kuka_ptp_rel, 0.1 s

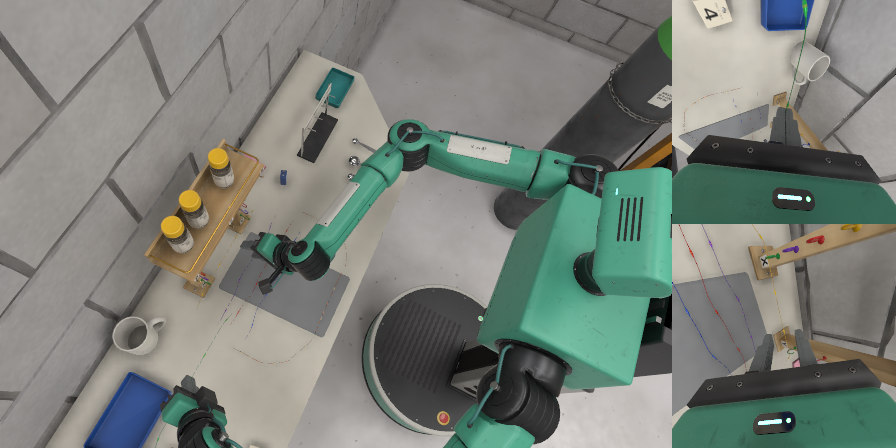R joints 79 -4 -90 77 -149 81 -5, 693 170 980, 74 2 -67, 67 1 74, 32. L joints 30 65 -10 96 -95 73 -85, 635 496 1058, 57 -37 -74, 80 3 60, 0. Torso joints 655. Base. Camera 425 449 2044, 10 -38 -92, -89 -45 9

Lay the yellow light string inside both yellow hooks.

R: PTP_REL {A1 -0.14, A2 -0.38, A3 -1.13, A4 -2.51, A5 0.55, A6 -2.43, A7 -0.89}
R: GRIP(29.0)
L: PTP_REL {A1 -0.05, A2 -0.01, A3 0.00, A4 -0.02, A5 -0.01, A6 -0.04, A7 -0.03}
L: GRIP(2.5)
